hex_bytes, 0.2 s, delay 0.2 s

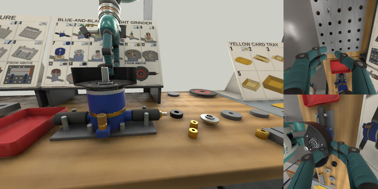R -87 16 295, 4 95 -32, -8 32 94, 0, tips 0 -7 145, 12 6 146, -12 7 146. L -479 -47 132, 0 100 0, 7 0 100, 19, tips 0 19 145, 12 -18 146, -12 -18 147. Base. Head -6 16. Camera 148, 0 27 96, 100 0 0

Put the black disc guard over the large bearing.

80080C81F800800800FFF800800800800800800800800800800800800800800800D8B800800800800800800800800800800800800800800
